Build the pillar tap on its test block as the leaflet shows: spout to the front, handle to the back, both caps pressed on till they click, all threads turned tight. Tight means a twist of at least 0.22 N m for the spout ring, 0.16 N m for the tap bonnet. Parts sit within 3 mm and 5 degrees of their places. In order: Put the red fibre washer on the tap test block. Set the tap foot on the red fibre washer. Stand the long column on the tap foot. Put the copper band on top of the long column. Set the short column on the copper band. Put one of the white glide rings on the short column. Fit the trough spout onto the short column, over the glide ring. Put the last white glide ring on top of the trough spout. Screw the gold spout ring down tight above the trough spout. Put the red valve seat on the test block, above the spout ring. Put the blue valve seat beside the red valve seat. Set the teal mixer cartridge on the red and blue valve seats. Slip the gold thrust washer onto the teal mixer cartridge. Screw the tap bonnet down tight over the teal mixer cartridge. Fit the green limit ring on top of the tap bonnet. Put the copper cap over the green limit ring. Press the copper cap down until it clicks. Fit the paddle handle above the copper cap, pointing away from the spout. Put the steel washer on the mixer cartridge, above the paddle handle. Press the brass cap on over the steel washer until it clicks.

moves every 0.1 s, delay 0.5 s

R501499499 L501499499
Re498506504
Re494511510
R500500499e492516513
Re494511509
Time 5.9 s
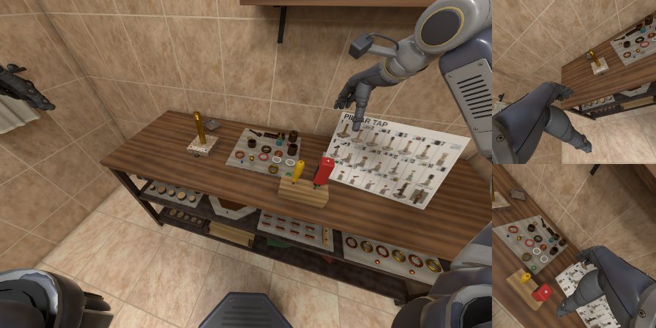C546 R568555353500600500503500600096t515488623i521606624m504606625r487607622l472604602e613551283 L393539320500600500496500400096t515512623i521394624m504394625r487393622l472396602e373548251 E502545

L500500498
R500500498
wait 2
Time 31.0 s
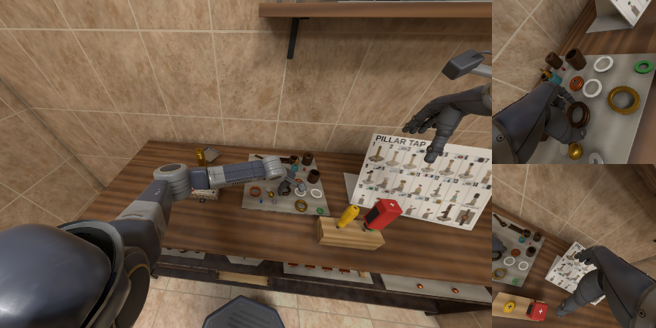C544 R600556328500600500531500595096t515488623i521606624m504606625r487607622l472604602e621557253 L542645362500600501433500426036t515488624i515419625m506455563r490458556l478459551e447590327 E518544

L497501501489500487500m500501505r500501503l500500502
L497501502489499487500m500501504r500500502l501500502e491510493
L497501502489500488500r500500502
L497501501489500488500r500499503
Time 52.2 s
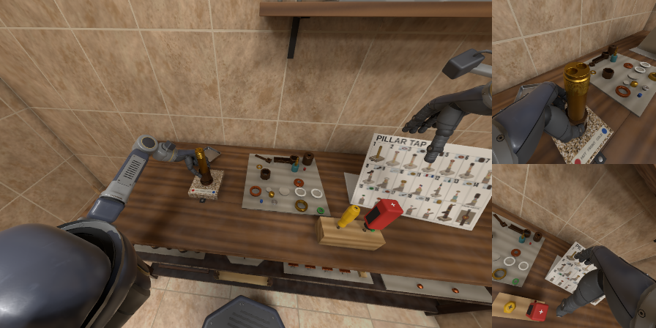C544 R600556328500600500531500595096t515488623i521606624m504606625r487607622l472604602e622557253 L454629374550582472451501413026t514481624i514425625m506455563r490457556l478458551e401604291 E518544

Lt500502500i499498500
L500497499t500503500i500497500
L500495499t500504500i500497500
L500487499t501507500i501493500m500501505r500502503l500502504
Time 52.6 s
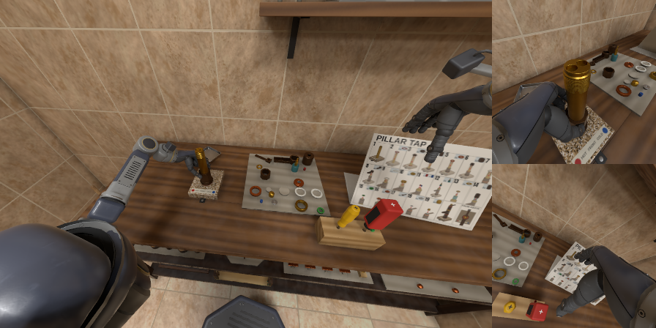C544 R600556328500600500531500595096t515488623i521606624m504606625r487607622l472604602e622557253 L454629374550582472451501413026t514482624i515425625m506455563r490457556l478458551e401604291 E518544

L500477499m500502507r500503504l500501503
L500463499m500501507r500501505l501502506
L501452498i500499500m500500506r500501503l501501504e491477511
L503447498l500500503e491473513
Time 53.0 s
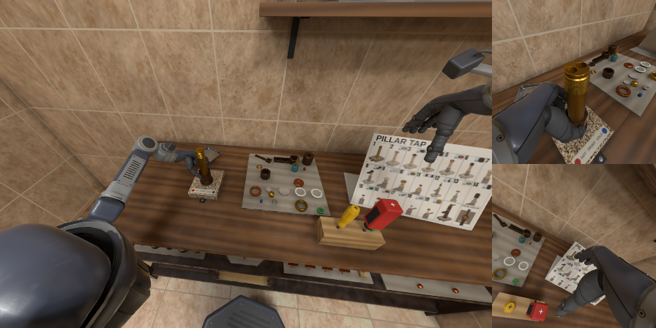C544 R600556328500600500531500595096t515488623i521606624m504606625r487607622l472604602e622557253 L454628374550582472451501413031t514485624i514422625m506455563r490457556l478458551e401604291 E518544

L507448497m500499503r500500502l500500502e494474514
L522459495r500500502e499481514
L538473492500501500500m500500501r500500502e504489514
L547491490r500500502l501500501e509499513
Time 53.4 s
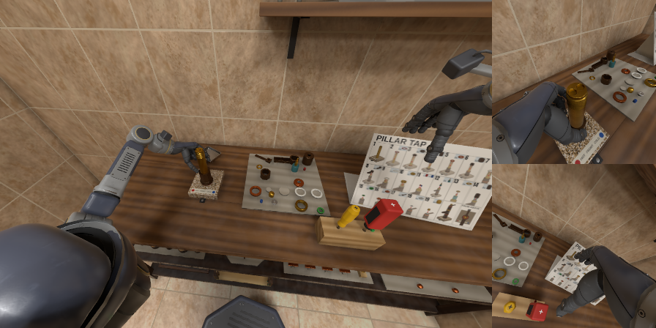C544 R600556328500600500531500595096t515488623i521606624m504606625r487607622l472604602e622557253 L454616374550582473451501413039t515491624i515416625m506457570r490459561l479461556e400600293 E518544

L549507489500501500500r500500502e511506510
L545518490r500500502l500500501e512511507
L539524491500501499500e513514505
L533528492
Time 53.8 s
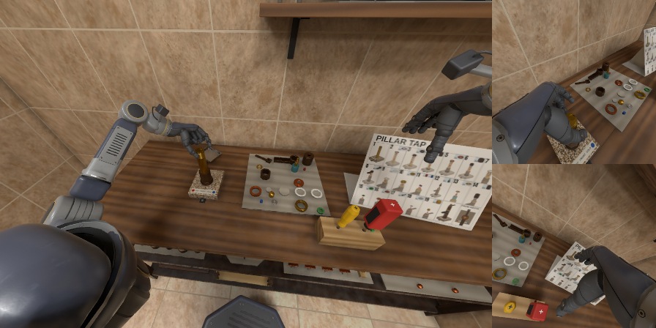C544 R600556328500600500532500595096t515488623i521606624m504606625r487607622l472604602e622557253 L461596372550582472451501413040t515491624i515415625m506456574r490460563l478461559e397590299 E518544

L528532493500501500500
L525534494
L524535494
L524535494e512515498
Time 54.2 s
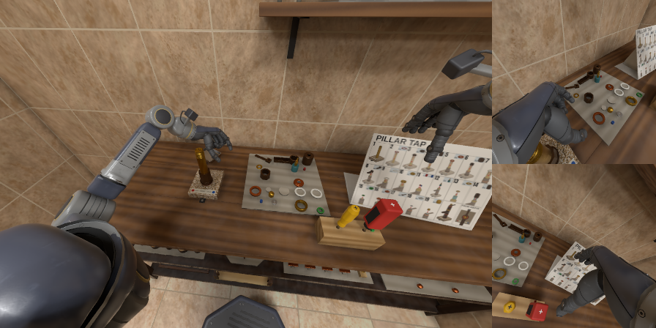C544 R600556328500600500531500595096t515488623i521606624m504606625r487607622l472604602e622557253 L481600368549582471449500414040t515491624i515415625m506457574r490460566l479461560e401591303 E518544

L524535494e512514499
L523535495500501500500e514515499
L522534495e515514499
L518528495e512511498
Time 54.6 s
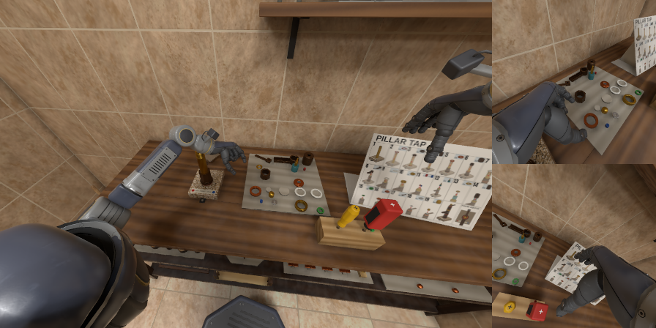C544 R600556328500600500532500595096t515488623i521606624m504606625r487607622l472604602e622557253 L494615366549582470448500414040t515491624i515415625m506457574r490460566l478461560e406599303 E518544

L514521496e509508499
L507510498
L501503498
hold
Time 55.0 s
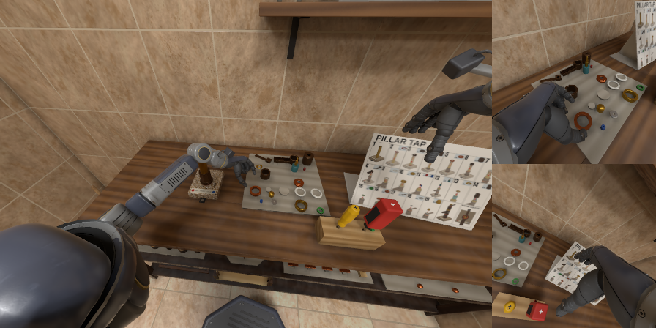C544 R600556328500600500531500595096t515488623i521606624m504606625r487607622l472604602e622557253 L505631363549582469447500415040t515491624i515415625m506457574r490460566l478461560e412606302 E518544

hold
hold
hold
L500499500
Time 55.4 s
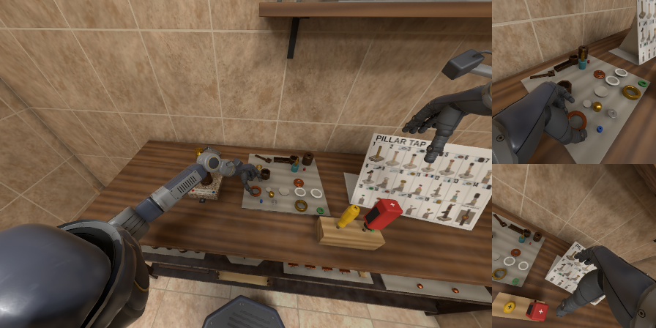C544 R600556328500600500531500595096t515488623i521606624m504606625r487607622l472604602e622557253 L510638362549582469447500415040t515491624i515415625m506457574r490460566l478461560e416610301 E518544

L499499500
hold
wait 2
L500505499
L500511499
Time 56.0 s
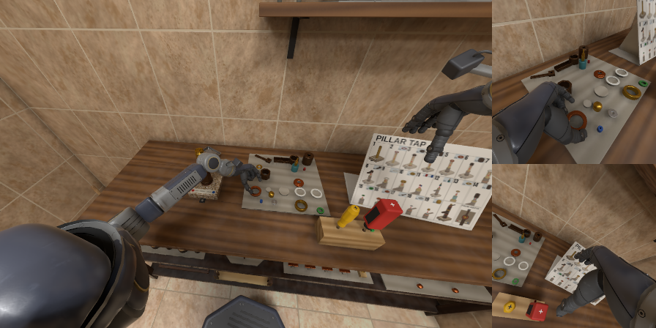C544 R600556328500600500531500595096t515488623i521606624m504606625r487607622l472604602e622557253 L509638362549582470447500415040t515491624i515415625m506457574r490460566l478461560e416610301 E518544

L500514499
L500514499
L499513499
L499510499
L500506499
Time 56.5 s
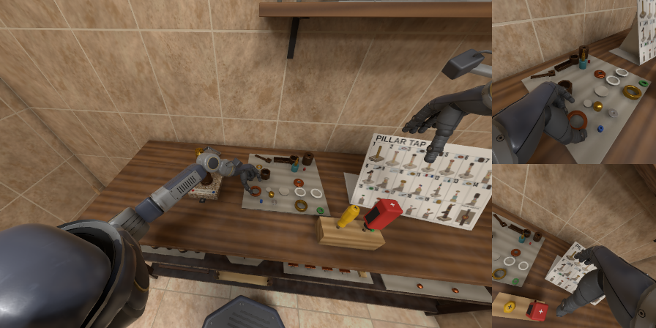C544 R600556328500600500531500595096t515488623i521606624m504606625r487607622l472604602e622557253 L509639363549582470447500415040t515491624i515415625m506457574r490460566l478461560e416610301 E518544

hold
hold
Lt500496500i500504500
Lt500495500
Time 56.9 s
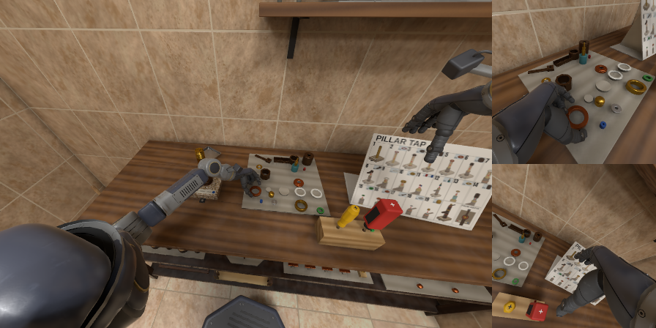C544 R600556328500600500531500595096t515488623i521606624m504606625r487607622l472604602e622557253 L509646362549582470447500415040t515491624i515415625m506457574r490460566l478461560e417613299 E518544

Li500505500
Lt500496500i500505500
Lt500496500i500505500
Li500505500
Lt499498500i500503500
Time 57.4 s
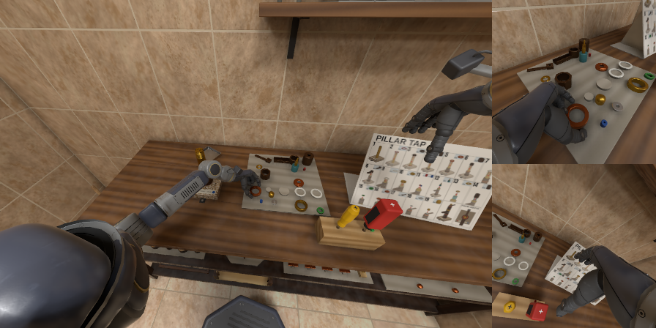C544 R600556328500600500531500595096t515488623i521606624m504606625r487607622l472604602e622557253 L509647363549582470447500415038t515490624i515417626m506457574r490460566l478461560e418613298 E518544

Lt500491499i501510499m500500498r500500498l500500498
Lt500484498i501516497m500500497r500500497l501500497
Lt501483498i502517497m500500497
Lt501481497i502518497m500500497r500500497l501499497
Lm500500497r500500497
L499498499m500500497r500500497l500500498
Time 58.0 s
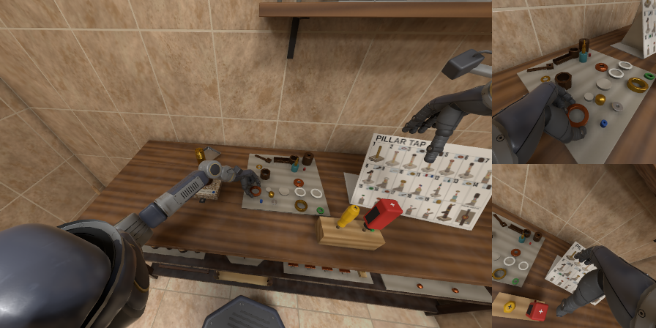C544 R600556328500600500531500595096t515488623i521606624m504606625r487607622l472604602e622557253 L509647363549582470447500415032t516486625i515421626m506457574r490460566l478461560e418613298 E518544

L499489499m500500497r500500497l500500498
L497477500
L488465502500501500500i501519496m500500497r500499497l500499498e489484509
L480457503500502500500e485480510
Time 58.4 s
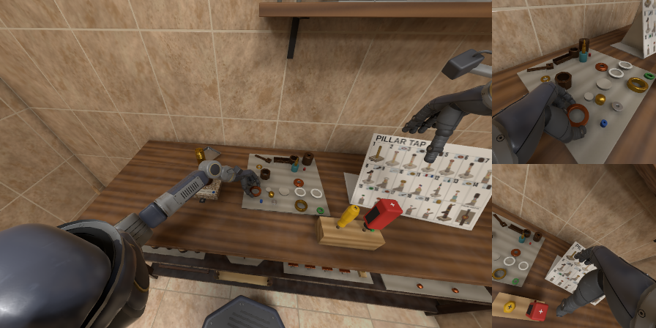C544 R600556328500600500531500595096t515488623i521606624m504606625r487607622l472604602e622557253 L509647362549582470447500415030t516485624i515423625m506456570r490460562l479460556e418613298 E518544

L475454505500502500500m500500497l500499498e485479509
L474454505500503500500m500499498r499499499e486479509
L474454505500503499500e487478508
L473455505500503500500e488477508
